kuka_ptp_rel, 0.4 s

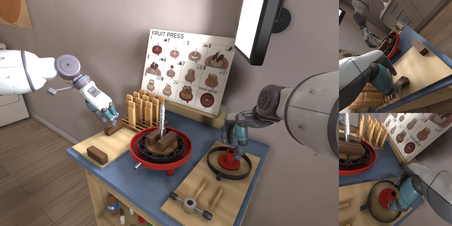R joints 91 33 -98 73 91 -36 -13, 838 -95 85, 0 0 -100, 66 75 0, 60, tips 22 18 153, 30 98 155, 6 99 155. L joints 37 57 -29 96 88 -59 -74, 658 371 75, 32 4 -95, -16 99 -1, 17, tips 21 -32 153, 23 -84 155, 9 -55 93. Torso joints 535. Base. Camera 273 -244 489, 70 54 -47, 63 -78 5

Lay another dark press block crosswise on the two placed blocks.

R: PTP_REL {A1 -0.01, A2 -0.10, A3 0.00, A4 -0.12, A5 0.01, A6 -0.03, A7 -0.02}
R: GRIP(60.1)
L: PTP_REL {A1 -0.18, A2 0.01, A3 0.07, A4 -0.21, A5 0.08, A6 0.11, A7 -0.66}
L: GRIP(17.4)
